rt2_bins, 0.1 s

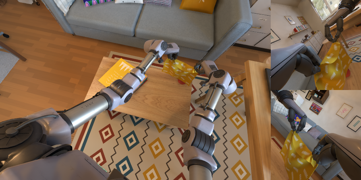R 753 -80 728, 29 29 -91, 72 57 41, 0, tips 15 45 121, 21 54 124, 5 56 125, -11 51 122, -29 52 110. L 753 80 727, 29 -29 -91, -72 56 -40, 0, tips 14 -36 125, 21 -50 125, 5 -48 126, -11 -47 122, -28 -48 109. Base. Camera 206 31 1355, 30 20 -93, 56 -83 0

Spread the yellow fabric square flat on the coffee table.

0 128 128 121 128 128 128 254 128 128 128 128 128 128 128 128 128 128 128 128 128 128 128 128 128 121 128 128 128 255 128 128 128 128 128 128 128 128 128 128 128 128 128 128 128 128 128 128
